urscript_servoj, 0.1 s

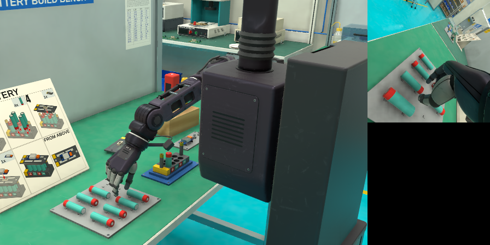R joints 82 38 -108 114 78 -34 -22, 406 4 47, 17 2 -98, -10 99 0, 16, tips 13 19 104, 13 60 106, 6 37 62, -9 34 55, -18 33 50. Torso joints 648. Base. Camera -317 674 605, 58 -74 -35, -78 -62 3
servoj([1.4331, 0.6599, -1.8936, 1.9906, 1.3545, -0.5860, -0.3792])
rq_move(203)
set_thumb([0.013, 0.019, 0.104])
set_index([0.013, 0.060, 0.106])
set_middle([0.006, 0.037, 0.062])
set_ring([-0.009, 0.034, 0.055])
set_little([-0.018, 0.033, 0.050])
set_torso([0.648])
set_base([0.000, 0.000, 0.0000])

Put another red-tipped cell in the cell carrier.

servoj([1.4204, 0.6441, -1.8931, 1.9826, 1.3267, -0.5839, -0.3587])
set_thumb([0.013, 0.019, 0.105])
set_middle([0.006, 0.037, 0.061])
set_ring([-0.009, 0.034, 0.054])
set_base([0.000, 0.000, 0.0002])
